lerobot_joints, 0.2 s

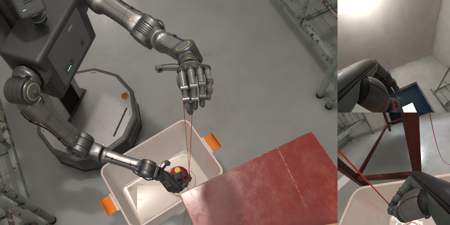R joints 14 3 68 10 -37 71, 701 -206 340, 40 66 -64, 63 -70 -32, 0, tips 17 50 148, 20 61 149, 8 53 75, -12 51 67, -26 49 61. L joints 101 -4 35 109 -22 -67, 793 -299 1332, 42 -90 -10, -7 8 -99, 13, tips 18 -40 148, 25 -71 149, 5 -72 149, -15 -72 145, -33 -75 130. Torso joints 470. Camera 1009 -769 2321, -24 39 -89, 93 35 -9
{"right_j1.pos": 14.4, "right_j2.pos": 3.5, "right_j3.pos": 68.4, "right_j4.pos": 10.0, "right_j5.pos": -37.1, "right_j6.pos": 71.1, "right_grip.pos": 0, "right_thumb_x.pos": 17.4, "right_thumb_y.pos": 50.0, "right_thumb_z.pos": 148.1, "right_index_x.pos": 19.9, "right_index_y.pos": 61.1, "right_index_z.pos": 149.4, "right_middle_x.pos": 7.7, "right_middle_y.pos": 53.2, "right_middle_z.pos": 74.9, "right_ring_x.pos": -11.9, "right_ring_y.pos": 50.8, "right_ring_z.pos": 67.0, "right_little_x.pos": -26.0, "right_little_y.pos": 49.4, "right_little_z.pos": 60.8, "left_j1.pos": 101.4, "left_j2.pos": -4.3, "left_j3.pos": 35.3, "left_j4.pos": 108.6, "left_j5.pos": -21.5, "left_j6.pos": -67.0, "left_grip.pos": 12, "left_thumb_x.pos": 18.2, "left_thumb_y.pos": -40.1, "left_thumb_z.pos": 148.0, "left_index_x.pos": 24.8, "left_index_y.pos": -71.1, "left_index_z.pos": 149.2, "left_middle_x.pos": 5.0, "left_middle_y.pos": -71.6, "left_middle_z.pos": 149.1, "left_ring_x.pos": -14.7, "left_ring_y.pos": -72.1, "left_ring_z.pos": 144.9, "left_little_x.pos": -32.8, "left_little_y.pos": -74.7, "left_little_z.pos": 130.3, "t1.pos": 470.4}

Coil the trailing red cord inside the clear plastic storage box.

{"right_j1.pos": 14.4, "right_j2.pos": 3.5, "right_j3.pos": 68.4, "right_j4.pos": 9.9, "right_j5.pos": -37.1, "right_j6.pos": 71.1, "right_grip.pos": 1, "right_thumb_x.pos": 17.9, "right_thumb_y.pos": 36.3, "right_thumb_z.pos": 147.5, "right_index_x.pos": 18.8, "right_index_y.pos": 74.6, "right_index_z.pos": 148.9, "right_middle_x.pos": 7.7, "right_middle_y.pos": 52.1, "right_middle_z.pos": 84.7, "right_ring_x.pos": -11.9, "right_ring_y.pos": 49.2, "right_ring_z.pos": 72.7, "right_little_x.pos": -25.4, "right_little_y.pos": 47.8, "right_little_z.pos": 67.0, "left_j1.pos": 101.4, "left_j2.pos": -4.3, "left_j3.pos": 35.3, "left_j4.pos": 108.6, "left_j5.pos": -21.5, "left_j6.pos": -67.0, "left_grip.pos": 12, "left_thumb_x.pos": 17.6, "left_thumb_y.pos": -39.6, "left_thumb_z.pos": 147.9, "left_index_x.pos": 24.8, "left_index_y.pos": -71.3, "left_index_z.pos": 149.3, "left_middle_x.pos": 5.0, "left_middle_y.pos": -71.4, "left_middle_z.pos": 149.3, "left_ring_x.pos": -14.7, "left_ring_y.pos": -72.2, "left_ring_z.pos": 144.8, "left_little_x.pos": -32.7, "left_little_y.pos": -74.7, "left_little_z.pos": 130.2, "t1.pos": 470.4}
